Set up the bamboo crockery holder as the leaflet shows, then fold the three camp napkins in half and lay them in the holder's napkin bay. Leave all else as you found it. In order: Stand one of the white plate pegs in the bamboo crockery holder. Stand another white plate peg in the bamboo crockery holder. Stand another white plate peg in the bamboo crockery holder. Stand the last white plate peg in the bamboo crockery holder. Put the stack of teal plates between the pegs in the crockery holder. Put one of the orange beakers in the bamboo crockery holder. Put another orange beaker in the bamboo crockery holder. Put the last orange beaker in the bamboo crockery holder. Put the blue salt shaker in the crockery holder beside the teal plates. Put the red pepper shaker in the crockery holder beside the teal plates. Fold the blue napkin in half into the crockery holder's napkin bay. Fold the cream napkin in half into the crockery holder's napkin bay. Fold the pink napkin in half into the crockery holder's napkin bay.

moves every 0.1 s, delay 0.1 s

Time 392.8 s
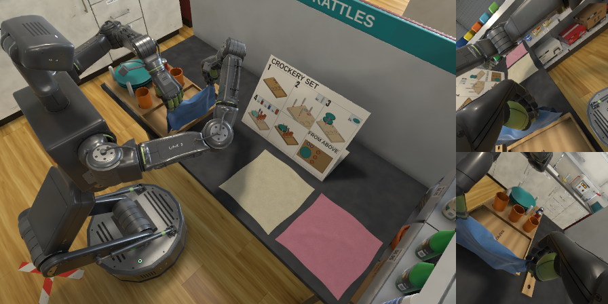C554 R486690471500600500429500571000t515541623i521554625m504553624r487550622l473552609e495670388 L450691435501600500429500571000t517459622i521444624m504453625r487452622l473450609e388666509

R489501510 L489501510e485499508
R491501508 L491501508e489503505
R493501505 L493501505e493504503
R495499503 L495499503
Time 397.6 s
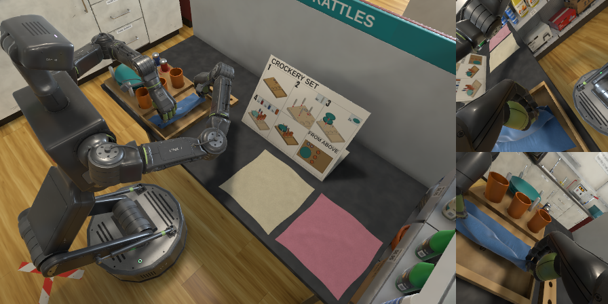C554 R475720482492599508430489570000t515541623i521554625m504553624r487550622l473552609e490689390 L439721446492599508430489571000t517459622i521444624m504453625r487452622l473450609e374683513

R506509492501500501500 L506508493502500501500
R504507493501500501500 L505507494
R504504495 L503505495
R503503496 L502503496
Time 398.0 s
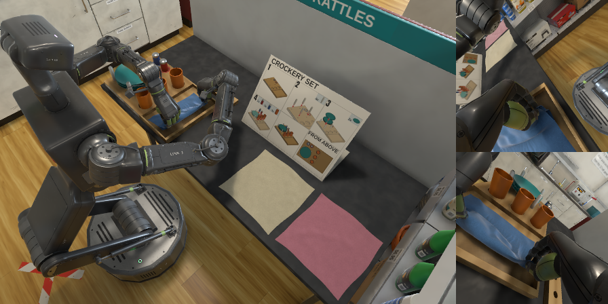C554 R478724480491599509430487570000t515541623i521554625m504553624r487550622l473552609e491691387 L442725444490599509430487570000t517459622i521444624m504453625r487452622l473450609e378684511

L501501498
L500500499501500500500
hold
L499499499500500500500
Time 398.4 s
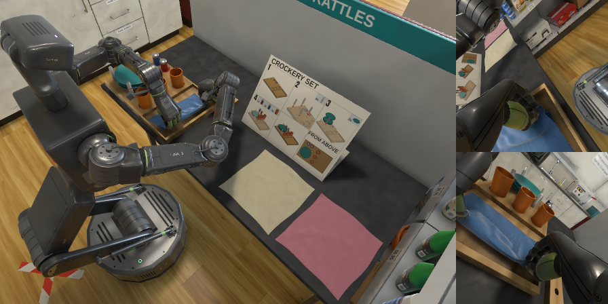C554 R478724479491599509430487570000t515541623i521554625m504553624r487550622l473552609e491691387 L442725443490599510430486570000t517459622i521444624m504453625r487452622l473450609e379684510

R499499499501500501500
Rt501501499i500499499m500502500r500503500l499503500 Lt499500500i500498500m500499499r500496500l499496500
R500499499t500494501i500506500m500507501r500510500l498510500 L500499499t498507502i500494501m500489501r500490500l499492501
R501498499t500489502i500510501m500511501r500514500l499513500 Lt498511502i500492501m500484500r500486501l499484500
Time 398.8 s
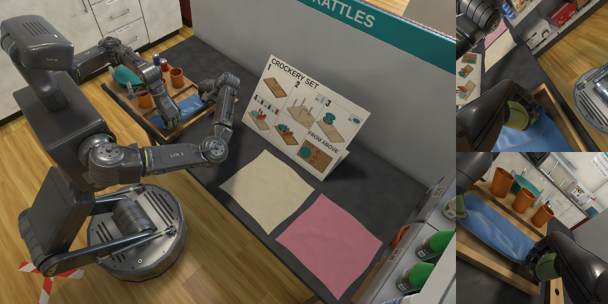C554 R478724479490599510430486570000t515540623i521555624m504556624r487553622l472555609e491692387 L442725443490599510430486570000t517460622i521442624m504450625r487448622l472447609e379685510

R501498498t500488502i500510501l500509500 L500498498t498511502i500493501r501490500l500486500
R501498498t500492501r500507500l501507500 L501498498m500491500r500492499l501492499
R501498498t500497500i500502500 L501498498r500495499l501496500
R501498498 L501499498
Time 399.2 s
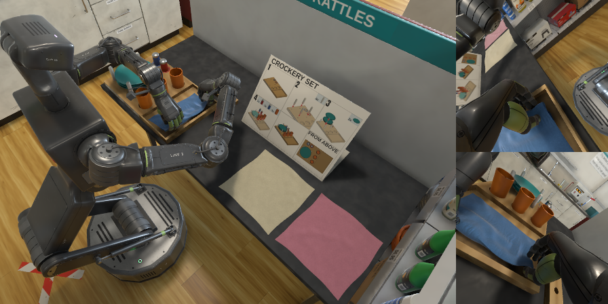C554 R479724479490599510430486570021t515529624i521565625m504564625r487565622l472566609e491692386 L443725443490599510430486570021t515471624i521435625m504435625r488436621l473434609e380684510

R501498498 L501499498
R500499498 L500499498500499500500
R500499498
hold
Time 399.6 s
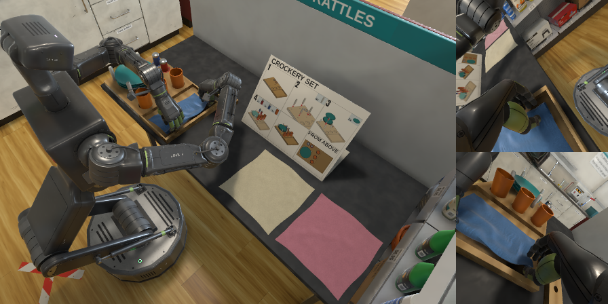C554 R479724478490599510430486570021t515529624i521565625m504565625r487565622l472567609e491692386 L443725442490599510430486570021t515471624i521435625m504435626r488435621l473433609e381684510

hold
hold
R500498499t500488500i500512500m500512500r500510500l501512500 L500498499t500512500i500488500m500488500r500489500l500489500
R500496498t500481500i500518500m500517500r500518500l500515500 L501496499t500518500i500482500m500483500r500486500l500485500
R501495498m500516500l501513500 L502495498m500486500l500487500
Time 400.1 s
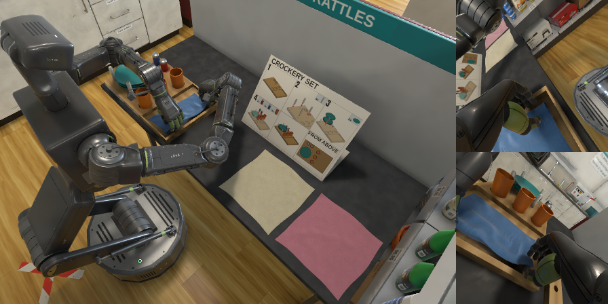C554 R479723478490599510430486570038t515522624i521575626m504574625r487574622l472577610e491691386 L444724442490599510430486570040t515480624i521425625m504425626r487426622l473424610e381684510

R502494497500500499500t500488500l500507499 L502494497499501499500m500492500r500491500l500492499
R503492496t500496500l500505500 L503492496l500495500
R503491496499500499500t500499500 L503491496r500496500l500497500
R503490495499500498500e504490499 L504490495499500499500
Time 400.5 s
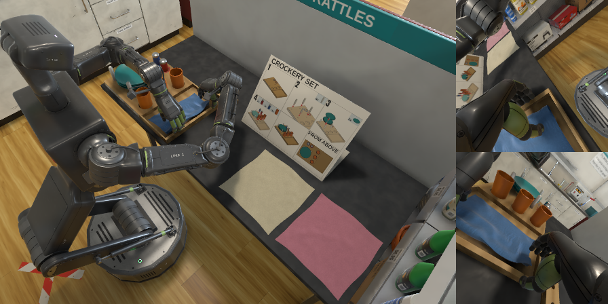C554 R481721477491599510430486570058t515510624i521582625m504583625r487583622l472585609e492690385 L445722441491599509430488570057t515489624i521417625m504417626r487418622l472415609e382684509

R503489495498500498500 L504489495498500498500
R504488494 L504488494
R504488494498500499500 L504488494499500499500
R504487495499500498500 L504488494498500498500
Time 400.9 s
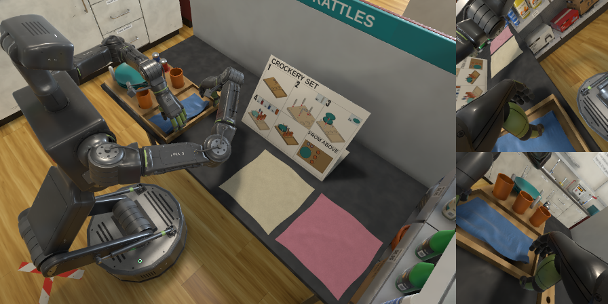C554 R483716474493600507430490570058t515510624i521583625m504583625r487583622l472586610e494686384 L447717438493600507430490571057t515489624i521417625m504417626r487416621l472415610e385681508

R504488495499500498500 L504488495
R504487495498500499500 L503488496499500499500
R503487495498500499500 L503488496499500499500
R502487496 L503487495499500499500
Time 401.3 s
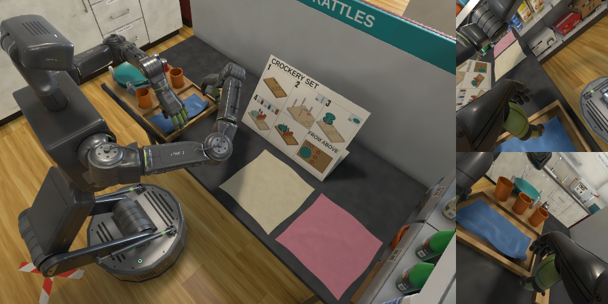C554 R485712472495600505429493570058t515510624i521583625m504583625r487583622l472586610e495684384 L449713437495600505430493571057t515489624i521417625m504417626r487416621l472415610e387680508

R503487496499500499500 L503487495499500499500e505491499
R503488496 L503488496499500499500
R502490496499500499500 L502490497499500499500
R501491497 L501492498499500499500
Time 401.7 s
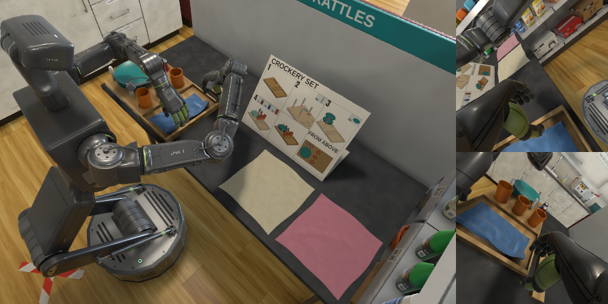C554 R487707471496600504429495571058t515510624i521583625m504583625r487583622l472586610e495680384 L451708435496600503430495571057t515489624i521417625m504417626r487416621l472415610e389677507

R501492498 L501493498
R500494499500500499500 L500494498
R500496499 L500495499
hold
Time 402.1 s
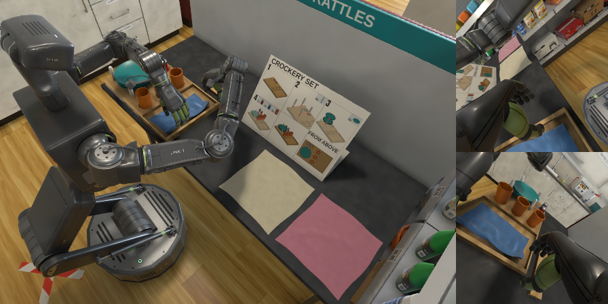C554 R487705470497600503429496570058t515510624i521583625m504583625r487583622l472586610e496679383 L451705434497600503430496571057t515489624i521417625m504417626r487416621l472415610e390676507

hold
hold
R501500498t500503500i500499500m500499500r500495500l500494500 L501500497500500499500t500497500i500501500m500501499r500505500l500505500
R503501495t500508500i500496500m500498500 L502501495t501492500i500504500m500502499
R505502492499500500500t500502500i500499500m500499500 L504503494499500499500t500498500i500501500m500501500
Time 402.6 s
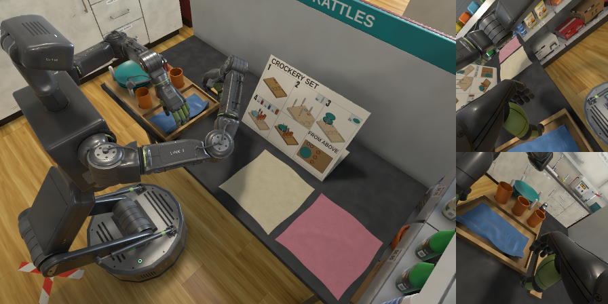C554 R488705470497600503429496571056t515512624i521582625m504582625r487581622l472582610e496679383 L452705434498600502430497571055t515488624i521418625m504418625r487419621l472418610e390676507

R506503491499501500500t500506500i500497500m500498500 L507504493t500495500i500503500m500502500
R508504490t500501500i500499500m500499500 L509505491t500499500i500501500m500500501
R510505487499501499500t500505500i500497500m500498500 L510506488499501499500t500495500i500503500m500501500
R511506486t500501500i500499500 L510506488t500499500i500501500
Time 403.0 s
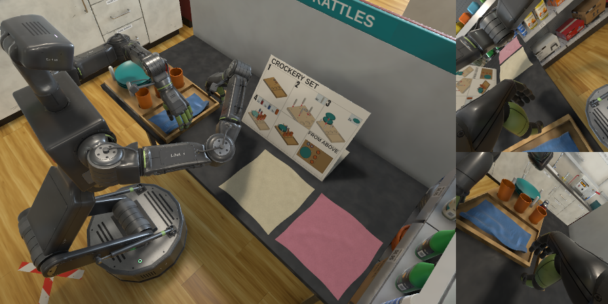C554 R492707465498600502430497572048t515517624i521579625m504580625r487578622l472580610e497680379 L456708430498600501430498571048t515483624i521421625m504419626r487421621l472420610e394678504

R511506486t500499500i500499500m500497500 L510506488499501499500t500495499i500503500m500503499
R511506486499501499500m500498500 L510506488499501498500t500503500i500501500m500503500
R510506487e503498489 L510506488t500503500
R509505489e502499490 L509505490
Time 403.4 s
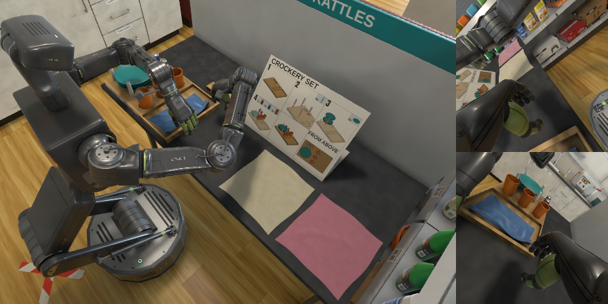C554 R497710460499600501431499572047t515517624i521578625m504578625r487578622l472580610e498681375 L461711425500600500431500572044t515481624i521423625m504422625r487421621l472420610e397679501

R508503490500501500500 L507504492499500499500
R505503493499501500500 L505503494
R503501495 L503502496
hold
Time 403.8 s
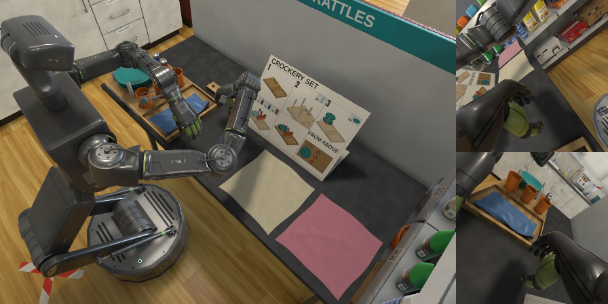C554 R501712456499600500432499573047t515516624i521578625m504578625r487578622l472580610e499681371 L464713422501600499431501572046t515484624i521423625m504422625r487421621l472420610e401681498

L499499499
hold
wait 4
L498499501
hold
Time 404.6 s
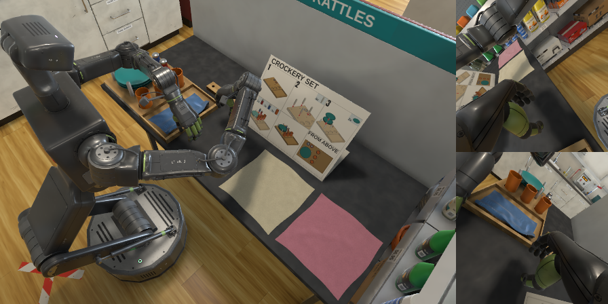C554 R501712456499600500432499573047t515516624i521578625m504578625r487578622l472580610e499681371 L464713421501600499431501572046t515484624i521423625m504422625r487421621l472420610e401681498

hold
hold
B500498500
B500491500
B501482500
